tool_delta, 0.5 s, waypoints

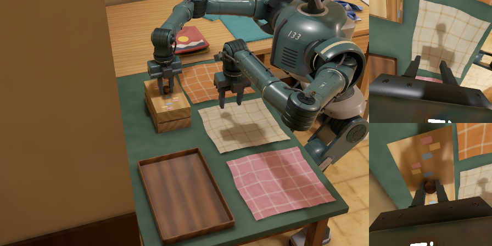R -94 956 1354, 0 100 0, 96 0 29, 25. L 124 933 1241, -3 100 8, 96 1 29, 49. Base. Camera 1062, -2 63 77, 100 3 0

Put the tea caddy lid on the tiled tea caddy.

R501501511500500500494 L500500500 B500500500
